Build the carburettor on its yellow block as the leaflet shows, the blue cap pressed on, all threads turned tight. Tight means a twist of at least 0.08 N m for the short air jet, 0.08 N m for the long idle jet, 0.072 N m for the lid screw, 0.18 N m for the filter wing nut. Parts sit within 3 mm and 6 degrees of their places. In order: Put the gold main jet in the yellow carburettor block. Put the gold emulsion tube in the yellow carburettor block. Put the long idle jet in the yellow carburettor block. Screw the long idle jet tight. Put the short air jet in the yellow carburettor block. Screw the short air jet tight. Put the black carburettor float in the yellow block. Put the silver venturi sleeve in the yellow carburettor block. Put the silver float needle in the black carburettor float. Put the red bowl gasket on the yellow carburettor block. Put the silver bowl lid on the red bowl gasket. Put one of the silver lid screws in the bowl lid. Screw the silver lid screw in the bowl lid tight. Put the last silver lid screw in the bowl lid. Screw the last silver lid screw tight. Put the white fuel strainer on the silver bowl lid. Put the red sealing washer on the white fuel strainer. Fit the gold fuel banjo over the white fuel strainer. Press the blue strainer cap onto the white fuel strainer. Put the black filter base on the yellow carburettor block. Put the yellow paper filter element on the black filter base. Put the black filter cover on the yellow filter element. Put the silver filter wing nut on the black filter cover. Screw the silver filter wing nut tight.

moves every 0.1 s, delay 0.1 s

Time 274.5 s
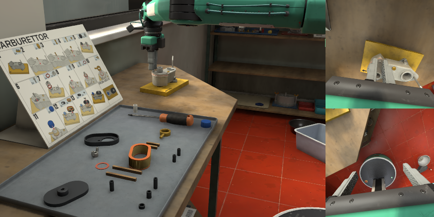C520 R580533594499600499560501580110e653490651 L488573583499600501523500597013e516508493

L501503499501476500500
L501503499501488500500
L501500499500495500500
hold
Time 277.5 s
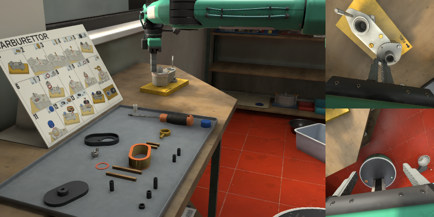C520 R580533594500600499560501580110e653489651 L489575583500600501505501400008e515511492

L500499498499550500500e502500504
L500499498500550501500
L500499498500547501500
L500499498500533500500
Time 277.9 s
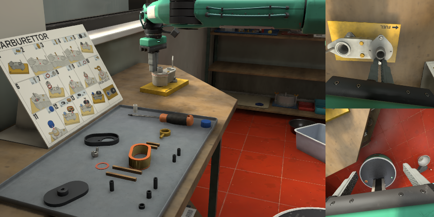C520 R580533594499600499560501580110e653490651 L489575583499600501434501425008e515511492

L500499499500517500510
L500499499500506500505
L501499499500500500500
L501496499500492500500
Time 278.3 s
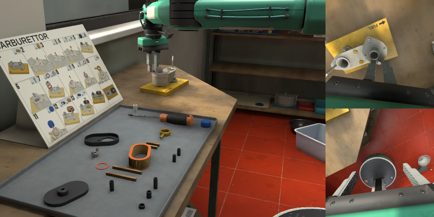C520 R580533594499600499560501580110e653489651 L488575583500600501413500450013e515511492

Re500501500 L500493500500483500500e501495504
L499494500500468500500e502494505
Re498504500 L499497500500454500500
L499499500500448500500
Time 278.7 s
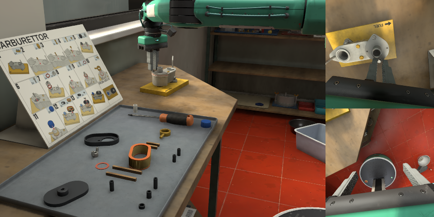C520 R580533594499600499560501580110e653490651 L488573583500600501438501422013e516509493

L500499500500448500500
L501499499500448500500e501499505
L501499499500447500500
L501498499500447500500
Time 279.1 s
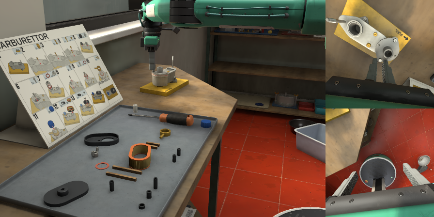C520 R580533594499600499560501580110e653491651 L488573583499600501512501401013e516509493

L501499499500447500500
L501500499500447500500e501499503
L501499499501447500500
L501498499500448500500
